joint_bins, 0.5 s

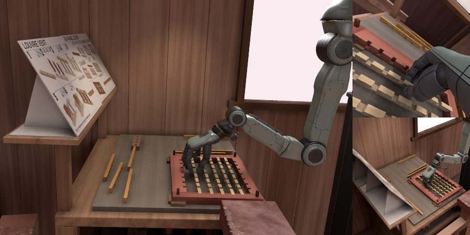R joints 1 0 120 0 -76 2, 581 9 50, 11 2 -99, 99 -5 11, 7, tips 19 43 149, 31 68 150, 9 69 150, -13 51 67. Torso joints 602. Base. Camera 764 1267 592, -8 -96 -26, -100 7 5

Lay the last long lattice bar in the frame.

128 128 128 128 129 128 23 127 119 130 129 133 129 128 133 129 128 128 128 128 128 128 128
